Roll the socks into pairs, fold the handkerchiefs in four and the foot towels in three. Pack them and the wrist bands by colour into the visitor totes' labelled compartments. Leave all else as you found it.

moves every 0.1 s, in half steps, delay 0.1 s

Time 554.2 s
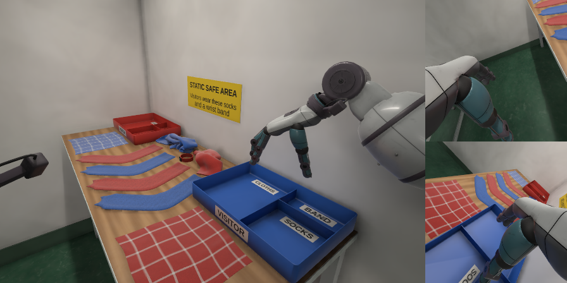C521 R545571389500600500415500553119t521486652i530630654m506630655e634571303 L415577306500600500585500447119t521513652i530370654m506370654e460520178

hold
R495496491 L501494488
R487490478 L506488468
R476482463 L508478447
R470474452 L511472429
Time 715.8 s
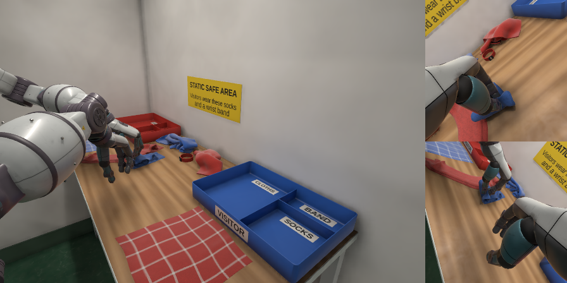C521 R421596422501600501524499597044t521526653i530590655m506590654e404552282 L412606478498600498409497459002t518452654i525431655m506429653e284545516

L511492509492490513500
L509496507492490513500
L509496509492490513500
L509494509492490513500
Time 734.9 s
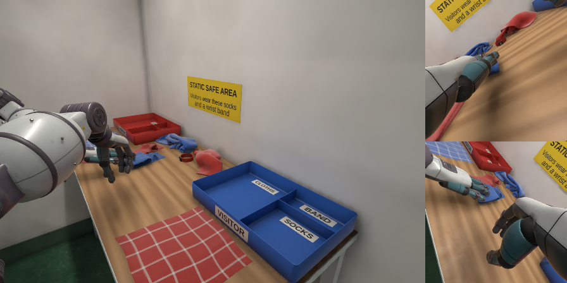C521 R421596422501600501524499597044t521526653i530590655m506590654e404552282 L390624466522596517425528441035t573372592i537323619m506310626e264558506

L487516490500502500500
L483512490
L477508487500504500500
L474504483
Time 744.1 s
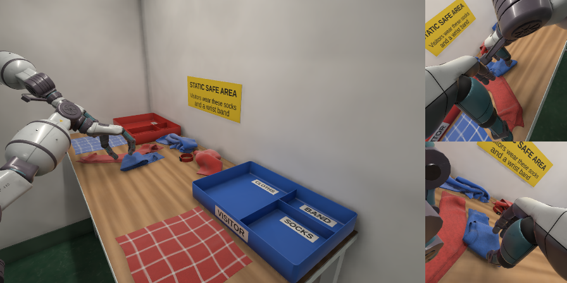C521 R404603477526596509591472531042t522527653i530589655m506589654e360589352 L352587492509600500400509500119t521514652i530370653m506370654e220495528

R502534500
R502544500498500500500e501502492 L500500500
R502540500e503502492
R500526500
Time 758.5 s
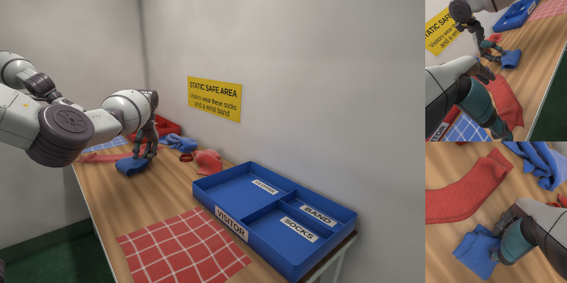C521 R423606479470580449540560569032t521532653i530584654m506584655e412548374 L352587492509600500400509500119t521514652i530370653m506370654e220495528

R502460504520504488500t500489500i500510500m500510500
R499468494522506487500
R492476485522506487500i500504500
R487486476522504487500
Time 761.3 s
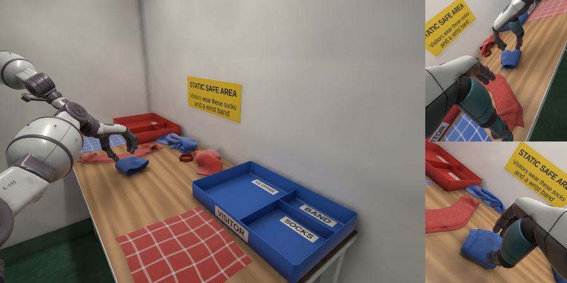C521 R409598463518596522561472574045t522526653i530592655m506590655e399570317 L352587492509600500400509500119t521514652i530370653m506370654e220495528

R486536502507502493500t500501500i500498500
R490538501505500495500t499498500i500499500
R494538499502500498500
R500534500t500499500
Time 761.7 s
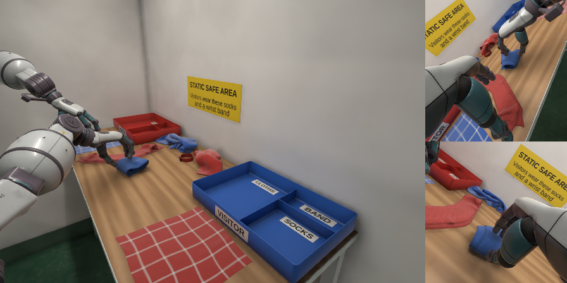C521 R407605464522594526560466572042t521527653i530590655m506589655e393574315 L352587492509600500400509500119t521514652i530370653m506370654e220495528

R500528500e496502498
R500522500
hold
hold
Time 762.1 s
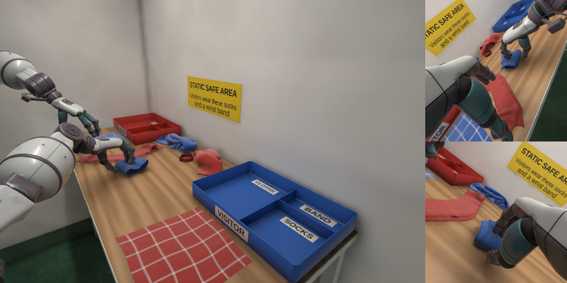C521 R407611464522594526561466572043t521527653i530590655m506589655e393574315 L352587492509600500400509500119t521514652i530370653m506370654e220495528

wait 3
R500502500i501499500
hold
R500502500
Ri500499500
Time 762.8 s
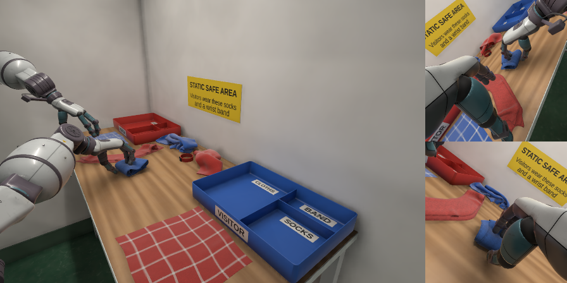C521 R407611464522594526561466572042t521527653i530589655m506589655e393574315 L352587492509600500400509500119t521514652i530370653m506370654e220495528

R502502500
hold
R500502502
Ri499500500
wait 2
Rt500502500i500497500m500497500
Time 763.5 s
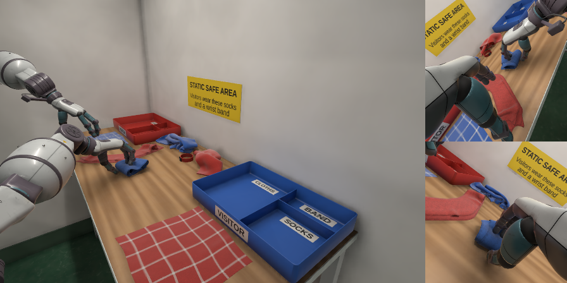C521 R407611464522594526561466572042t521527653i529589655m506589655e392574315 L352587492509600500400509500119t521514652i530370653m506370654e220495528

R502502500t500504500i500495500m500495500
Rt500504500i500495500m500495500
R502502502t500504500i500494500m500495500
R502500502t500503500i500494500m500495500
R502502502t500503500i500494500m500495500
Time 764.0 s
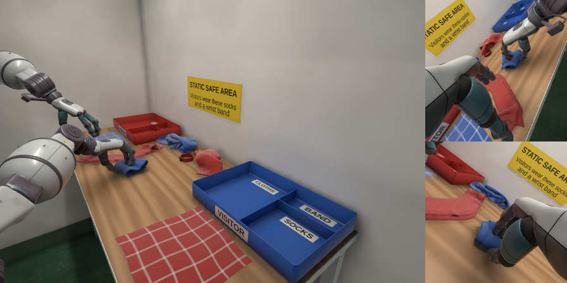C521 R407611464522594526561466572032t522531653i529583655m506584655e392574315 L352587492509600500400509500119t521514652i530370653m506370654e220495528

R502502502t500504500i500494500m500494500
R502502502i500493499m500494499
R502502502t500504500i500493499m500494499
R502504502t500504500i500493500m500494500
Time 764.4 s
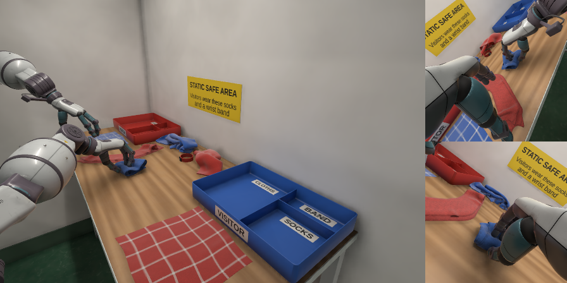C521 R408611465522594526561466572022t522535653i529576655m506578655e393574316 L352587492509600500400509500119t521514652i530370653m506370654e220495528

Rt500505500
R502502500t499505500i500493500m500494500
R502504500500500500500t499506500i500491499m500493499
R502504502t500506500i500491499m500493499
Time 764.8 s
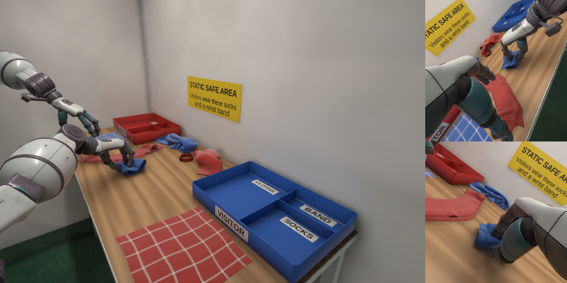C521 R408611465522594526561466572015t521538654i529572656m506573656e393574316 L352587492509600500400509500119t521514652i530370653m506370654e220495528

R502504502500500500500t500504499i500494498m500497499
Rt501517495i500486495m500493497
Rt503529490i499479492m501489495
Rt504535486i499475489m501487494
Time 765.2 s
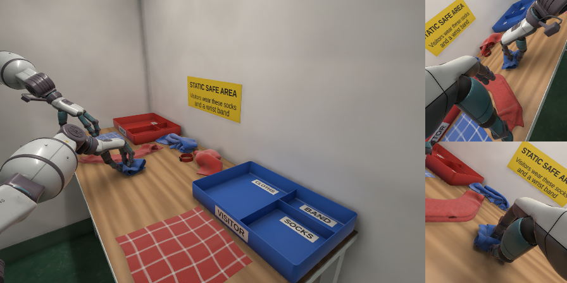C521 R409611466522594527560465572008t521540654i530567655m506570655e393574316 L352587492509600500400509500119t521514652i530370653m506370654e220495528

hold
Rt505533487
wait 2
Rt505534487m500489495
hold
R502502502498500502500i500476490
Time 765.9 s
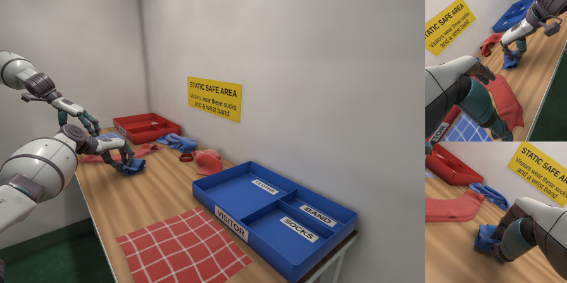C521 R408611466522594527560465572004t520542653i528566655m505567654e393574316 L352587492509600500400509500119t521514652i530370653m506370654e220495528

R505498505493500505500
R509494507491500507500
R509490509489500509500t505534486m502489495
R511488511487500510500t505535486
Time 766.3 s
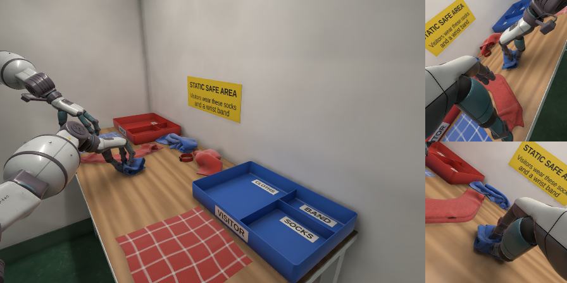C521 R409610466519596523562471573003t520542654i532564655m505567654e396573319 L352587492509600500400509500119t521514652i530370653m506370654e220495528

R510486513484500512500
R510484513484500512500
R509484511484500512500i496478490
R509484511484500512500
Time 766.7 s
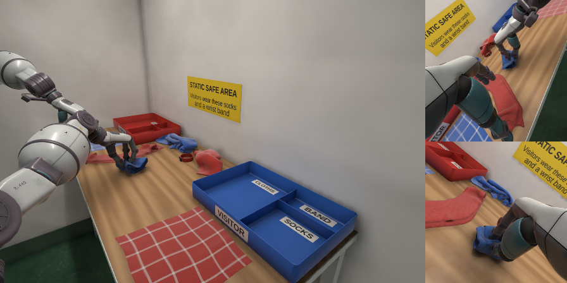C521 R411607468511599512564484575003t520541654i532563655m506567654e400570327 L352587492509600500400509500119t521514652i530370653m506370654e220495528

R510484513484498512500
R510488513484500512500
R512488514486500512500e523480539
R512490516486500512500m500489495
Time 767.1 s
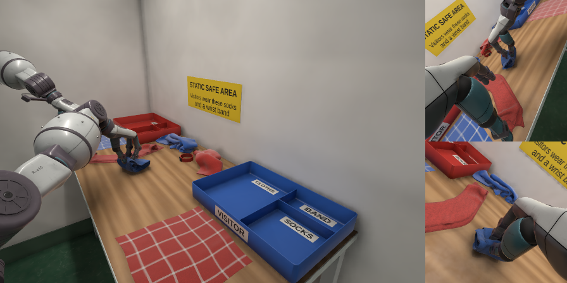C521 R413604470502600502564497577003t520541654i530563655m506566654e405566335 L352587492509600500400509500119t521514652i530370653m506370654e220495528

R514492516484500512500
R514494516484500512500
R512494516486500512500i498477489
R512494516486500512500
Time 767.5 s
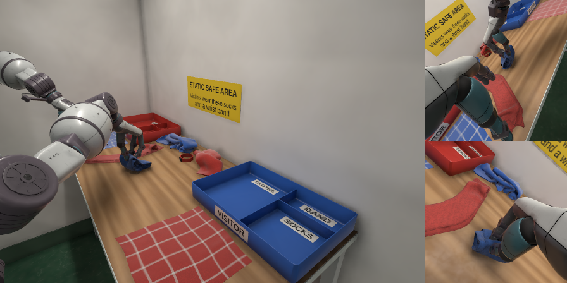C521 R415603473493599492564511576003t520541654i530563655m505566654e408563344 L352587492509600500400509500119t521514652i530370653m506370654e220495528

R512494516484500512500t506536486
R512494516485500510500
R514496516485500510500
R514496516486500512500
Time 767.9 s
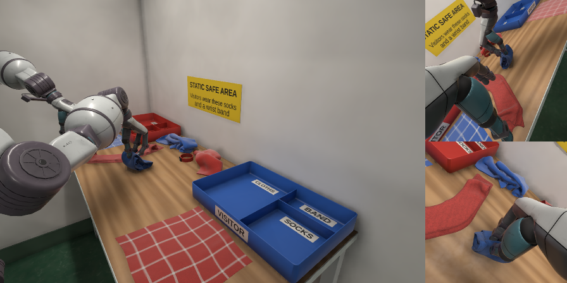C521 R417601476485597481562524574003t519541654i530563655m505565654e410560353 L352587492509600500400509500119t521514652i530370653m506370654e220495528

R514494516486500512500i499478490
R512498516487500510500
R512502516485500510500
R512506516484500512500t506537486
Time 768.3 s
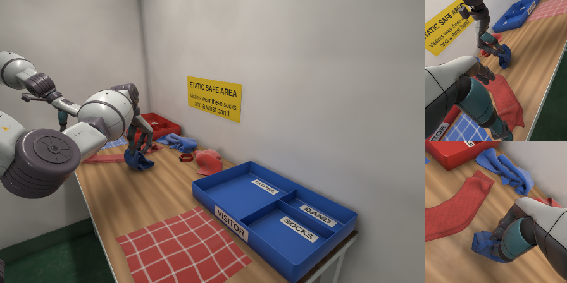C521 R420601479476593472560537571003t519541654i529563655m505565654e411556362 L352587492509600500400509500119t521514652i530370653m506370654e220495528

R514508518486500512500
R514510518487500510500
R514512516485500510500i499477489m502489495
R514512516485500510500
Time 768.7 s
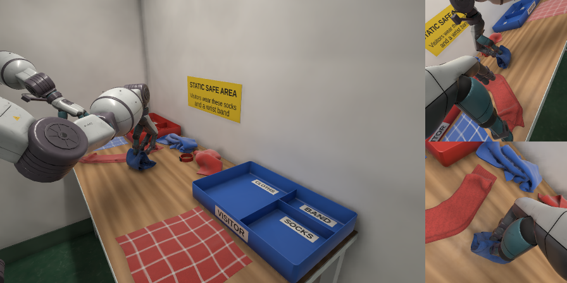C521 R422602482468587462556549567003t519541654i529563655m505565654e410552372 L352587492509600500400509500119t521514652i530370653m506370654e220495528

R514512516487500510500
R514512518487500510500
R514512516487500510500i497478490
R512512516487500510500
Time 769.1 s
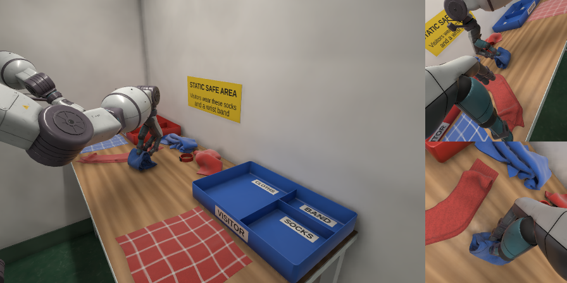C521 R425604485461579453551561561003t520540654i531562655m506565654e409547383 L352587492509600500400509500119t521514652i530370653m506370654e220495528

R510510513489500509500
R507506511491500507500t506538485
R505504507494500503500
R504504502
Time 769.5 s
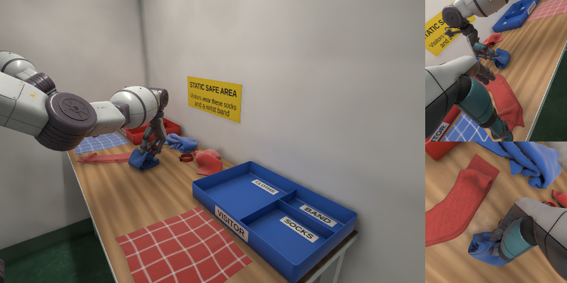C521 R426606487456572447546569556003t520540654i531561654m507565654e407542392 L352587492509600500400509500119t521514652i530370653m506370654e220495528

R504502500500500500500
hold
hold
hold
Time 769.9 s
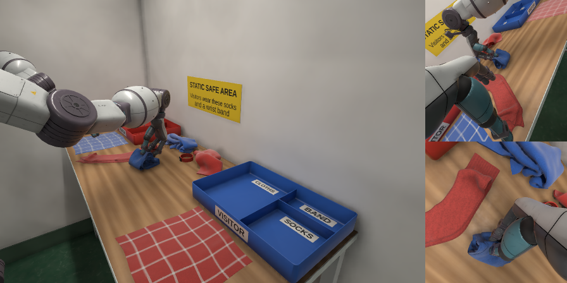C521 R427606487455572447546569555003t520540654i531561654m507565654e407542392 L352587492509600500400509500119t521514652i530370653m506370654e220495528

R503502504
R507504509
R510504515498500502500
R512506518
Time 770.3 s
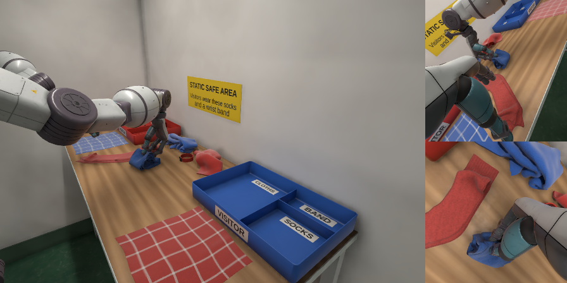C521 R428607489455572447546570555003t520540654i531561654m507565654e406540395 L352587492509600500400509500119t521514652i530370653m506370654e220495528

R514506520e496468534
R516508518498500500500e498466532
R512502514e499470528
R507506507e500484516
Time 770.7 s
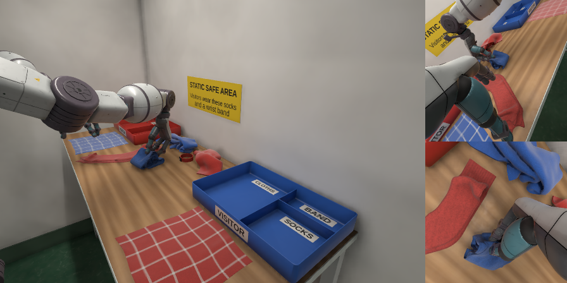C521 R431608492454570445545571554003t520540654i531561654m507565654e405534402 L352587492509600500400509500119t521514652i530370653m506370654e220495528

Re502490504
R502500502
hold
hold
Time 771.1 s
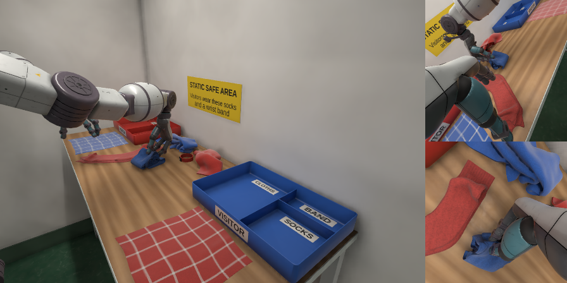C521 R431608493455571446546571554003t520540654i531561654m507565654e405532403 L352587492509600500400509500119t521514652i530370653m506370654e220495528

hold
R502498500t505537486i498480491m500490496
R502496500502500498500t504524492i498492496m500499498
R502496500504500498500t503504497i500511501m500512500
R500496500504500498500t502493499i501521500m500513499
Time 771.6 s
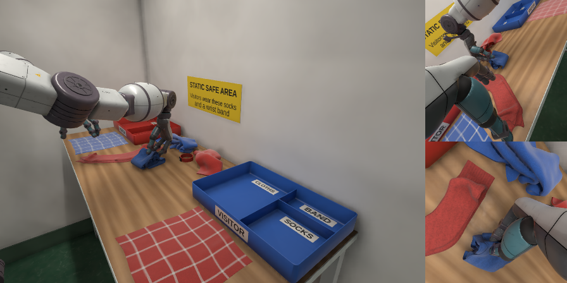C521 R432608493455572446546570555004t519541654i529563655m506567654e406533401 L352587492509600500400509500119t521514652i530370653m506370654e220495528

R500496500502500498500t502489499i501520499m500516500
R500496502502498498500t501489501i500516499
R500498500502500498500t500496500i500505500m500506501
R500498500502500498500i500499500m500501500
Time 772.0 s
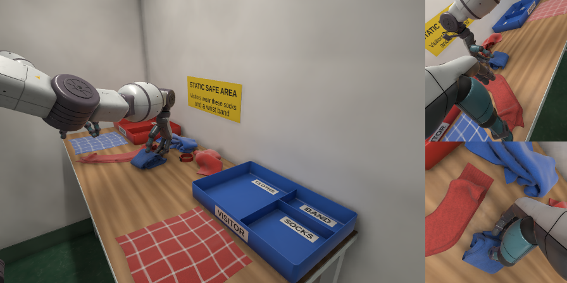C521 R432607493457573448547568557033t521531653i530586654m506584654e406534399 L352587492509600500400509500119t521514652i530370653m506370654e220495528

R500498500502500498500t500501500m500499500
hold
Rt500501500i500501500m500501500
Rt500505499i500498500m499500500
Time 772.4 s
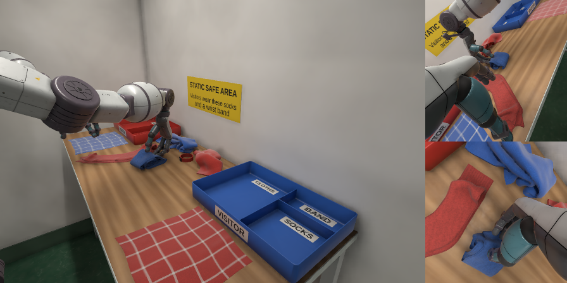C521 R432607493457574449548567557032t521532653i530584654m506584654e407535398 L352587492509600500400509500119t521514652i530370653m506370654e220495528

Rt501507499i500496500m500499500
R502492502502500498500t500502500i499500500m500502500
R505480505509500495500t500486501i500513501m500513501
R507468507513500490500t500474501i500524501m500519501
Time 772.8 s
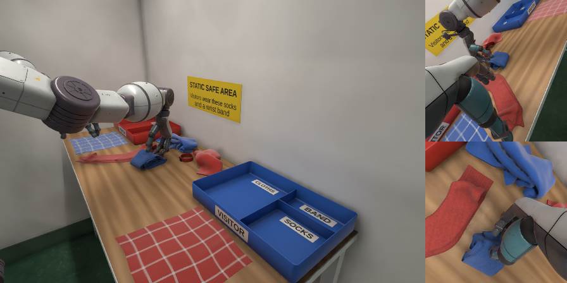C521 R432605494458576451549565559034t522533653i529586655m506588654e408535397 L352587492509600500400509500119t521514652i530370653m506370654e220495528

R507462507516500486500t500475500i500523500m500519500
R502460504518500486500m500513500
R498466498520500484500i500505499 L500500500
R491478489520500484500
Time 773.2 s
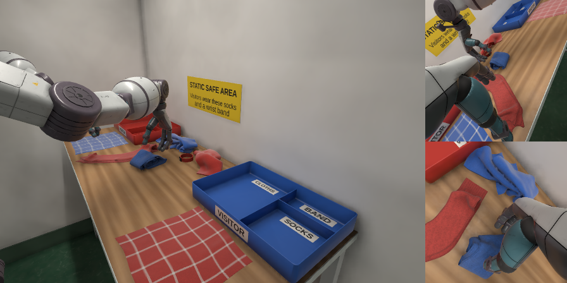C521 R433597495468586461555551566079t521509653i530608655m506608655e413538386 L352587492509600500400509500119t521514652i530370653m506370654e220495528

R486486482520500484500t500499500
R484488480520500484500
R483492478520500484500e514526433
R481492477520500486500e512524435
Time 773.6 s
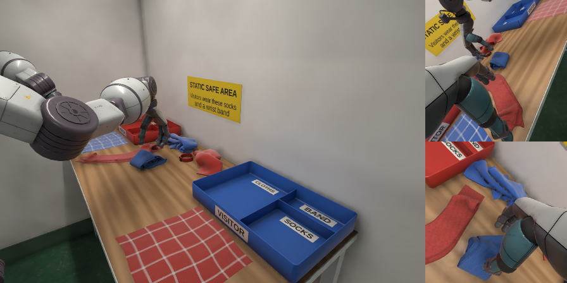C521 R431595492479594475561533573080t521508653i530608654m506608655e416545372 L352587492509600500400509500119t521514652i530370653m506370654e220495528

R481492477520500486500
R483492478520500484500
R483494478520500484500
R482494480518500486500
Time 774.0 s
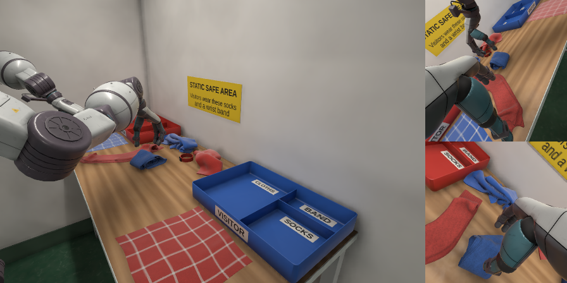C521 R428593488491599489563514576080t521508653i530608654m506608655e417550359 L352587492509600500400509500119t521514652i530370653m506370654e220495528

R484494482516500488500
R488496486513500490500
R489498489511500493500
R495500493506500497500
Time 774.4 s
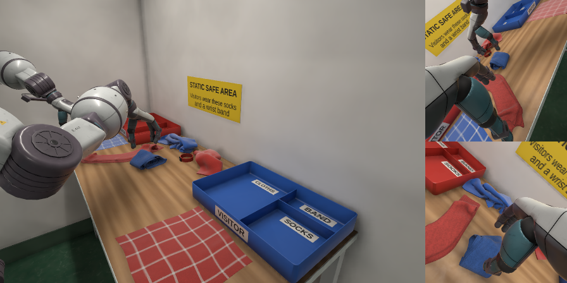C521 R425592485499600499564501577080t521508653i530608654m506608655e416554350 L352587492509600500400509500119t521514652i530370653m506370654e220495528

R498500498502500498500
hold
hold
hold
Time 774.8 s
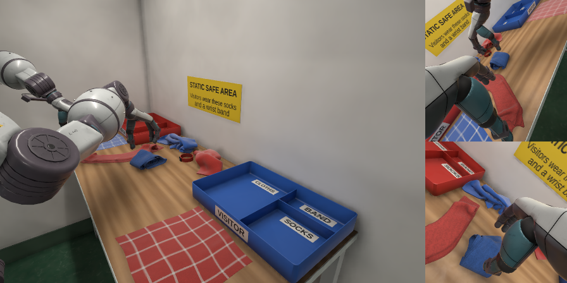C521 R425592485500600500564500577080t521508653i530608654m506608655e415554350 L352587492509600500400509500119t521514652i530370653m506370654e220495528

hold
R500504498500498500500t500498500i500502500m500502499
R500510498500496500500t500495500i500505500m500505499
R502516496500494500500t500492500i500508500m500508500
R502516496500494500500t500490500i500510500m500510500
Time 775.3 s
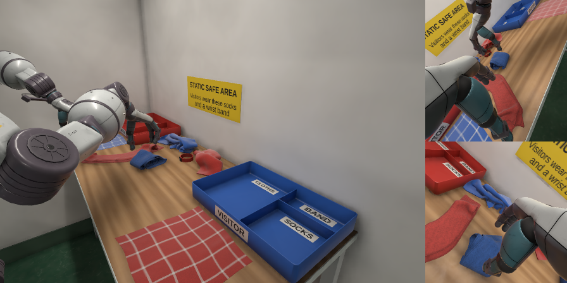C521 R425594485500600500562500578090t521503653i530614655m506613654e415554349 L352587492509600500400509500119t521514652i530370653m506370654e220495528

R503518494500494500500t500489500i500511500m500511500
R501520494500494500500t500489499i500509500m500511500
R500522496t500491499m500510500
R500522498i500505499e500502496
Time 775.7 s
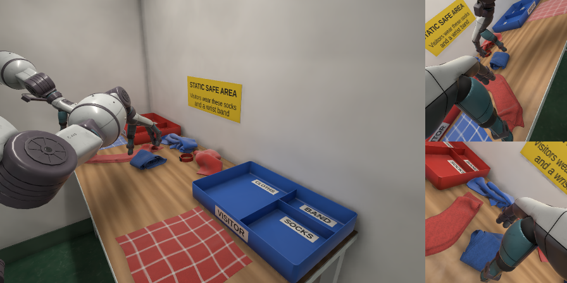C521 R425598484500600500559500581118t521489652i530626654m506627655e415555347 L352587492509600500400509500119t521514652i530370653m506370654e220495528

R500522500
R502522500
R500522500
R500522500
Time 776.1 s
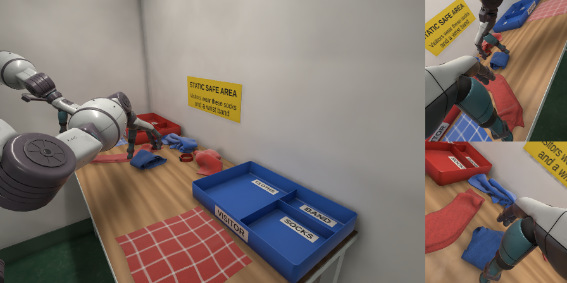C521 R425603484500600500559500581119t521487652i530630653m506630654e414556347 L352587492509600500400509500119t521514652i530370653m506370654e220495528

R498520500
R500522500
R500522500
R500524498
